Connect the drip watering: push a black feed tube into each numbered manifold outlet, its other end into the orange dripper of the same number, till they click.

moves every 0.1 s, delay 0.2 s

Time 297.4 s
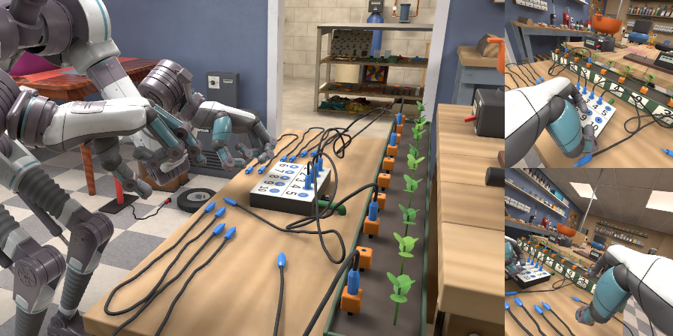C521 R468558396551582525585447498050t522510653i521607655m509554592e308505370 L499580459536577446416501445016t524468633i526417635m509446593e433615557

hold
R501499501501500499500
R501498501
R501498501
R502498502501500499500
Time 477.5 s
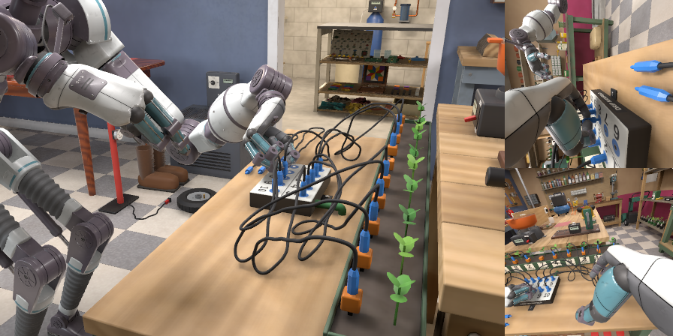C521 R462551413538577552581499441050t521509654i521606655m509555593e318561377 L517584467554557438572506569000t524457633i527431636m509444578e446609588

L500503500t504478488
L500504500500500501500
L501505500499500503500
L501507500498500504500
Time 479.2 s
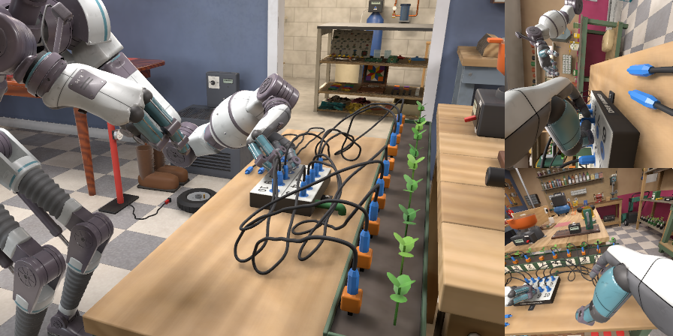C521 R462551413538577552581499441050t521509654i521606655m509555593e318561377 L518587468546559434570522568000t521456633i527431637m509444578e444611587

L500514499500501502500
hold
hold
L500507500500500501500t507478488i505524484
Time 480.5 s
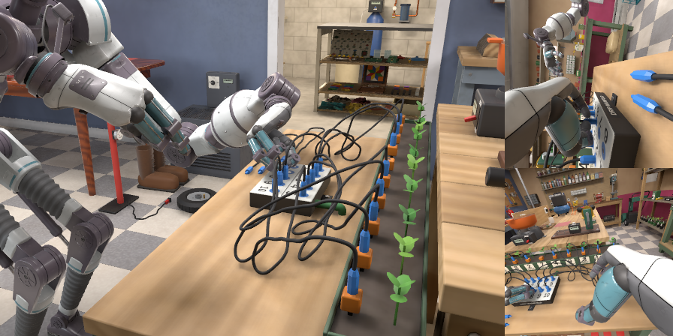C521 R462551413538577552581499441050t521509654i521606655m509555593e318561377 L517585470544559432570525567001t520457632i527428637m509444578e443611588

L479494531498495505500t503511502i499491499m500500508e478514522
L482494535495491509500t502510502i499491500m500499506
L487496534494489512500t498510507i498490503m500499504
L492497532494488513500t496511512i497490508
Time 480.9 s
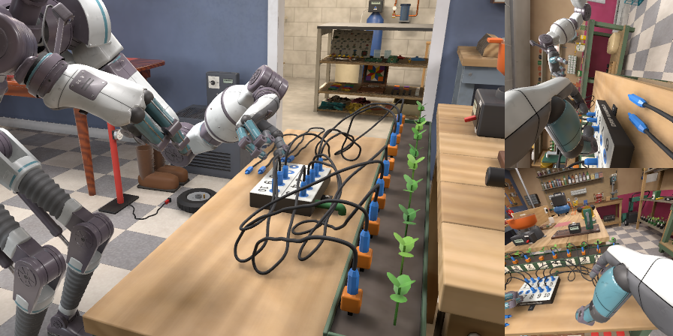C521 R462551413538576552581499441050t521509654i521606655m509555593e318561377 L510582480544560433566528569019t523470634i525415635m509446588e438615596

L497498528494487513500t498509514i497490513m500500501
L500498525493487512500t500509511i498494514m500500501
L500498523493488512500t502507506i499497509e475513504
L499499522494488513500t502504503i500496505e475512502
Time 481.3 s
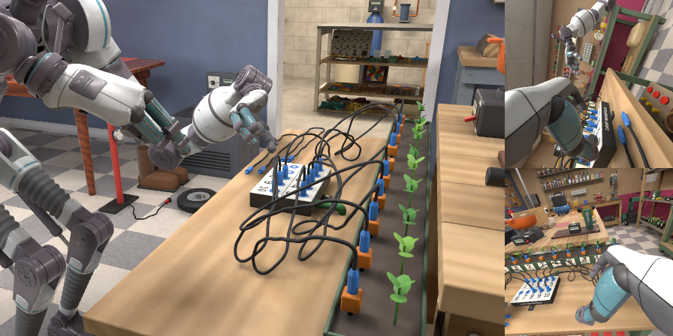C521 R462551413538576552581499441050t521509654i521606655m509555593e318561377 L506580494545562436546545576040t520484647i522401645m509446592e427621604

L500499521494487513500t500501501i500496502e476511501
L499498519494487512500e476510499
L499499518494487512500
L499499518494487512500
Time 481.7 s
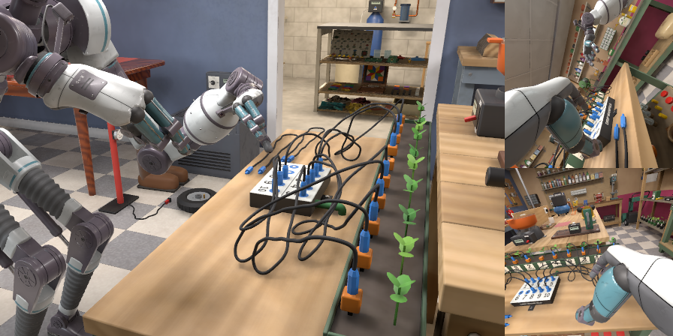C521 R462551413538576552581499441050t521509654i521606655m509555593e318561377 L506579504544565438522559577050t522490653i521394655m509446593e416626606

L499500517494487512500
L499500516494487512500
L499499515494487512500e481507494
L499499515495487512500e485504507
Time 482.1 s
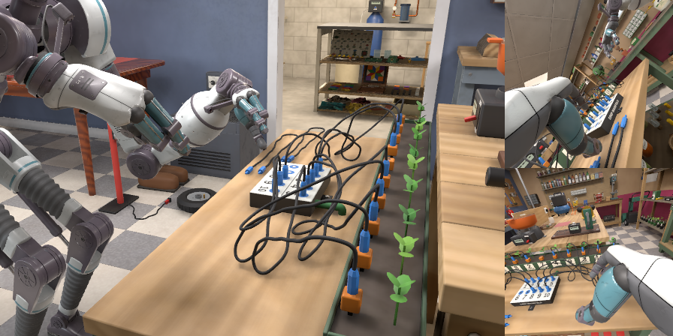C521 R462551413538576552581499441050t521509654i521606655m509555593e318561377 L505579512543567440495568573050t521490653i521394655m509446593e407630604

L499499515495487512500e486503505
L499499515494487512500e486503505
L499499513494487512500e488502505
L499499513494487512500e489503499
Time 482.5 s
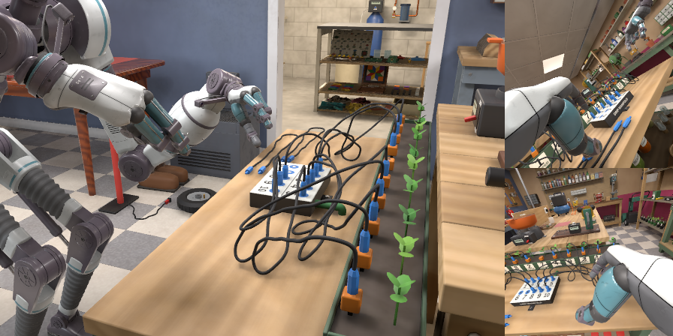C521 R462551413538576552581499441050t521509654i521606655m509555593e318561377 L505579519542570443469570564050t521490653i521394655m509446593e400632605

L500498513494487512500e491502501
L500498513494487512500e494501501
L500497513494487512500e497500505
L500497512494487513500e497501499
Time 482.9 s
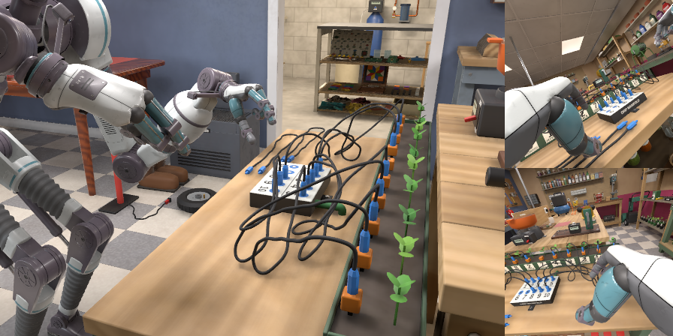C521 R462551413538577552581499441050t521509654i521606655m509555593e318561377 L505578524539573443445568549050t521490653i521394655m509446593e395633606

L501497512494487513500e499501493
L501497512494487512500e502500497
L502498512495487512500e505499502
L503497512495487512500e508497506
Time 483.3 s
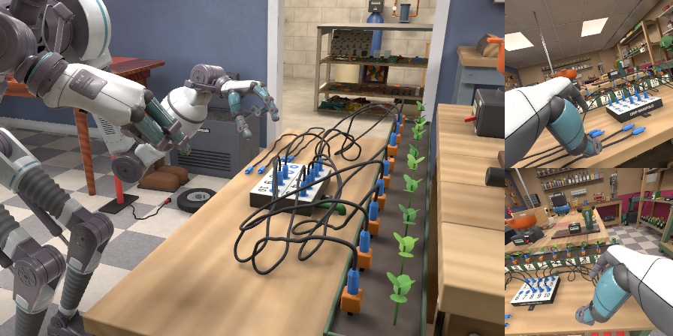C521 R462551413538577552581499441050t521509654i521606655m509555593e318561377 L505577530536574444425559530050t521490653i521394655m509446593e394633605

L503497513494488512500e508498497
L503498513494488513500e508500488
L504498513495487513500e512498497
L505498513495487512500e515496501
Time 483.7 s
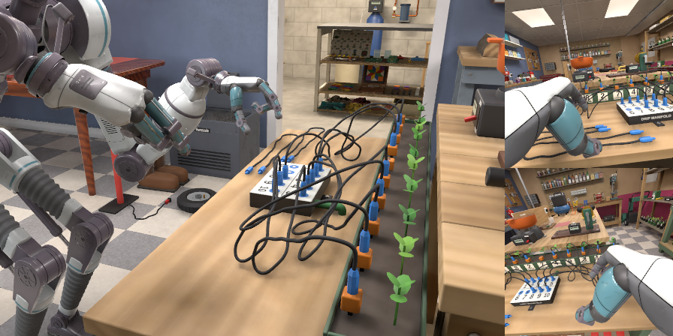C521 R462551413538577552581499441050t521509654i521606655m509555593e318561377 L506576536533575443412546510050t521490653i521394655m509446593e396632606

L506500514495487512500e513498493
L506500514494487513500e514498486
L506500514494487513500e517494500
L507501515495487513500e519493507
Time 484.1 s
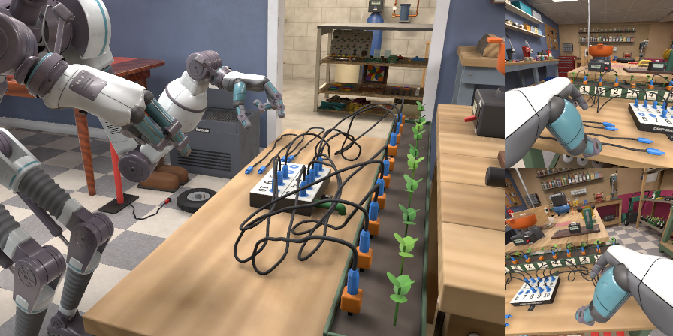C521 R462551413538577552581499441050t521509654i521606655m509555593e318561377 L507576541529576442405528489050t521490653i521394655m509446593e401632603

L509502517495487512500
L509503518495487512500
L509504518495488513500
L510506520495488513500e517494501
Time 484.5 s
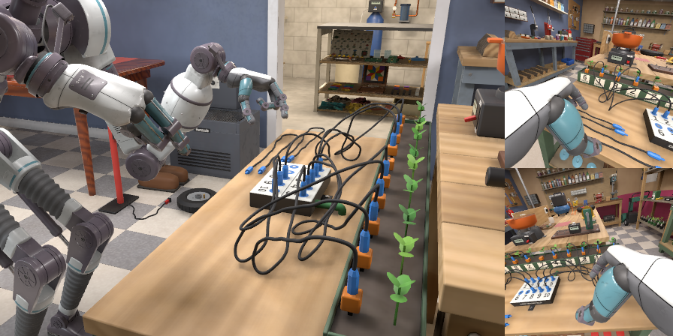C521 R462551413538577552581499441050t521509654i521606655m509555593e318561377 L510576548526576440405508469050t521490653i521394655m509446593e408630602

L512509521495487512500e514493514
L512514522495488512500e509495510
L509519518496491509500e498500502
L505521511498495505500
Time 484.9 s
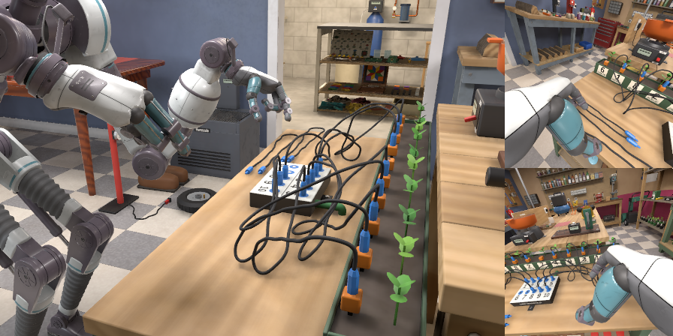C521 R462551413538577552581499441050t521509654i521606655m509555593e318561377 L515579556523575438413487452050t521490653i521394655m509446593e414628601

L502514505
hold
L500501500
hold
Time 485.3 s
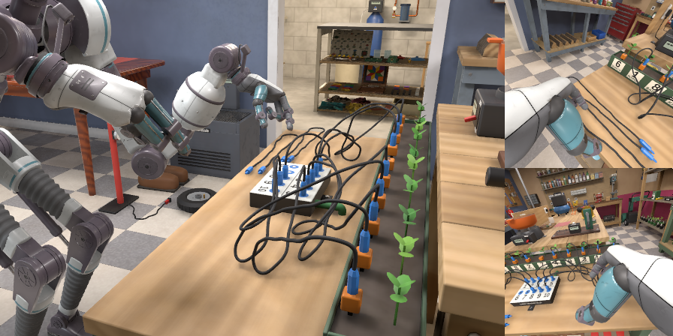C521 R462551413538577552581499441050t521509654i521606655m509555593e318561377 L517586561522574437419477446050t521490653i521394655m509446593e411628602

hold
L500504500
L501508500
L501511500500499501500
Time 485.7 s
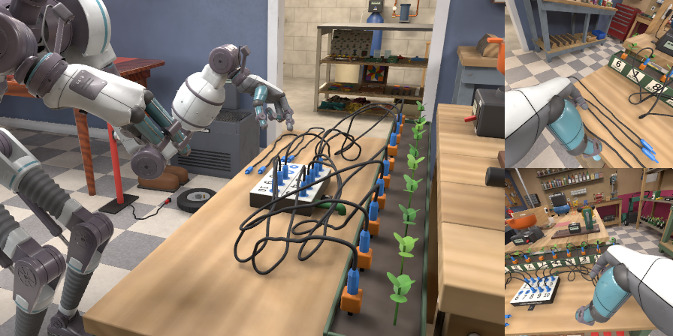C521 R462551413538577552581499441050t521509654i521606655m509555593e318561377 L517587561522575437419478446050t521490653i521394655m509446593e411628602

L500510501
L500509501
L501508502
L503505507
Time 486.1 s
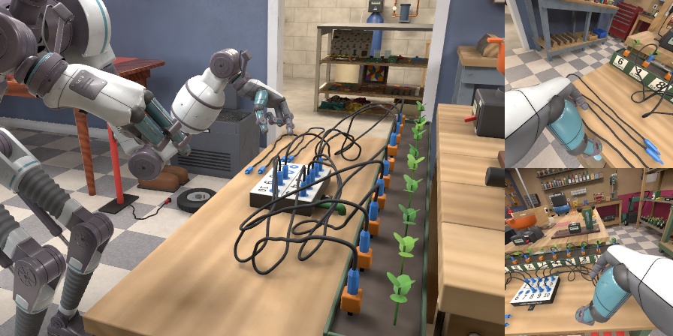C521 R462551413538577552581499441050t521509654i521606655m509555593e318561377 L517591562522575437420477445050t521490653i521394655m509446593e409629602

L504502512
L507501517
L509501523
L511501530i499497499
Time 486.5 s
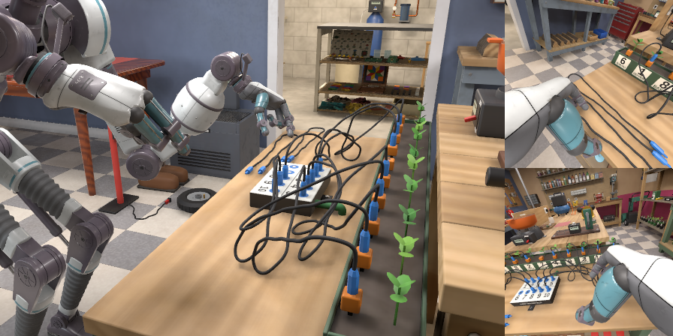C521 R462551413538576552581499441050t521509654i521606655m509555593e318561377 L518592564522575437420477445049t521490653i522396655m509446593e407630604

L513501534
L514501536i499496499
L514501537i499496500
L514501537i499496500
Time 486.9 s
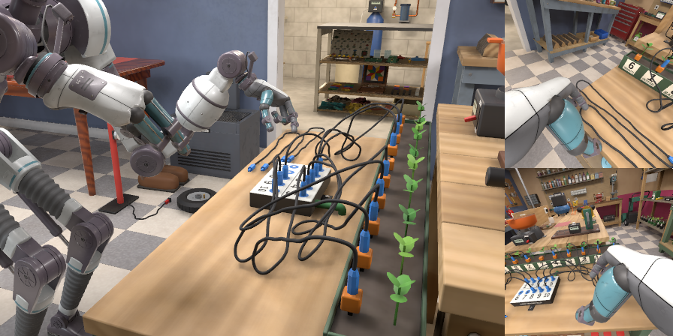C521 R462551413538576552581499441050t521509654i521606655m509555593e318561377 L523593576522575437420477445049t521490653i522396654m509446593e409628609

L513500536
L511500529
L508500521i500501500
L505500513
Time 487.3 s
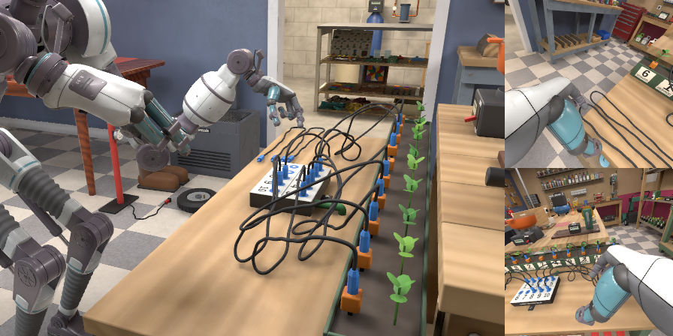C521 R462551413538576552581499441050t521509654i521606655m509555593e318561377 L529593591522575437420477445051t521490653i521392654m509446593e411625616

L503499508i500502500
L501495502
L499489498
L497480493
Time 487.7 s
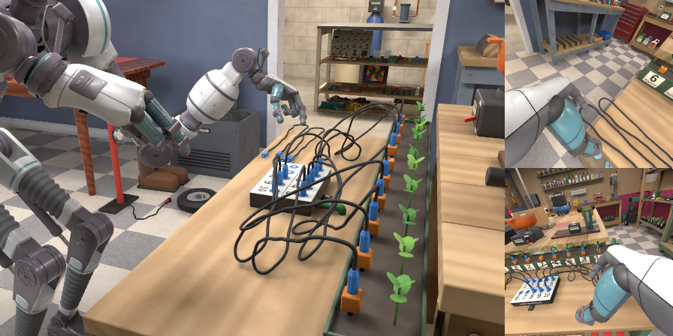C521 R462551413538577552581499441050t521509654i521606655m509555593e318561377 L531593598522575437420477445050t521490653i521393654m509446593e412624619

L497475491
L498482494
hold
hold
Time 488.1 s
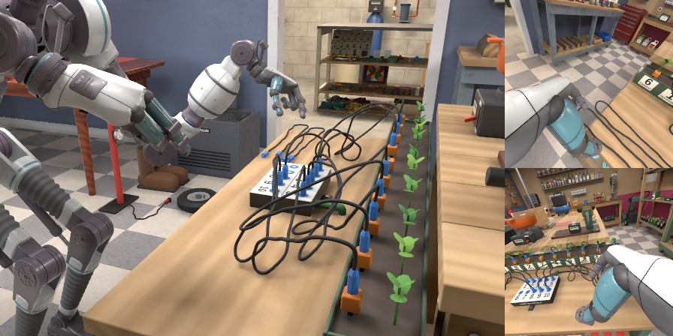C521 R462551413538577552581499441050t521509654i521606655m509555593e318561377 L530585596522575437420477445050t521490653i521394654m509446593e417622619

hold
L499490492
L497480482500501500500
L493480469500504500500
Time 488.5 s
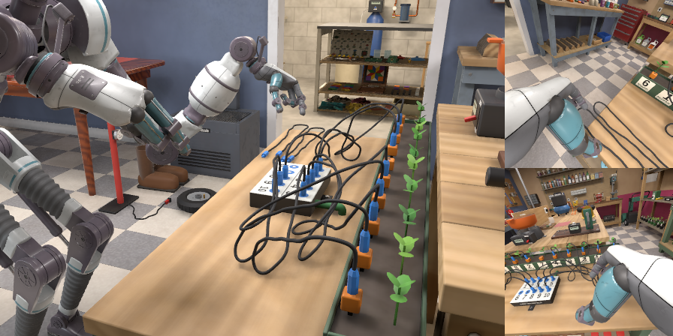C521 R462551413538577552581499441050t521509654i521606655m509555593e318561377 L530584595522575437420477445050t521490653i521394654m509446593e418621619

L490486459500507500500
L489490453500511500500
L489493452500514500500e510497492
L489494453500517500500e509491513
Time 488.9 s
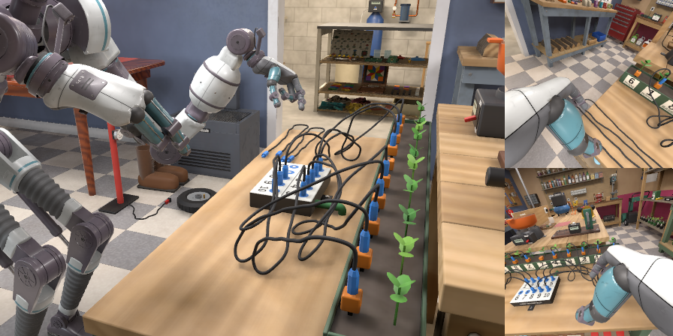C521 R462551413538577552581499441050t521509654i521606655m509555593e318561377 L527576583519575436417478449050t521490653i521394654m509446593e424620616

L490494455499518500500e510485531
L490494458499518500500e512483529
L491495459499518501500e514483521
L492494458498518501500e516487507
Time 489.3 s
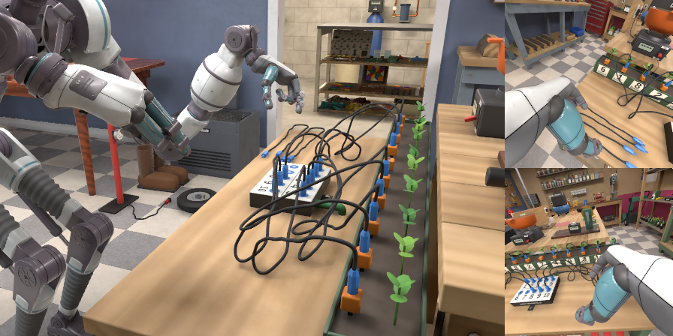C521 R462551413538577552581499441050t521509654i521606655m509555593e318561377 L522573563504575434407478469050t521490653i521394654m509446593e428616620

L492495458498518500500e517492492
L492498455499517500500
L493504454499517500500
L494518462499515500500
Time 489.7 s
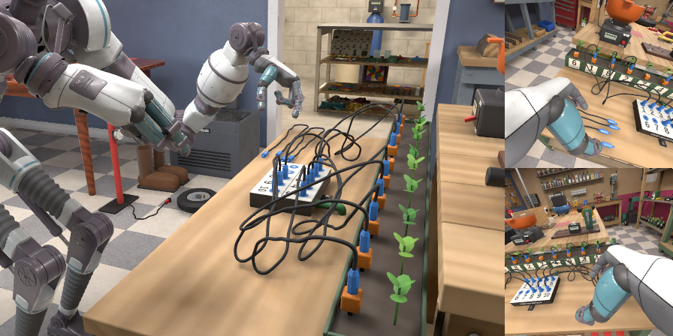C521 R462551413538577552581499441050t521509654i521606655m509555593e318561377 L517571545486575435403478494050t521490653i521394654m509446593e435610623

L496532474499512500500
L498536487499507500500
L500530496499503500500
L500517499
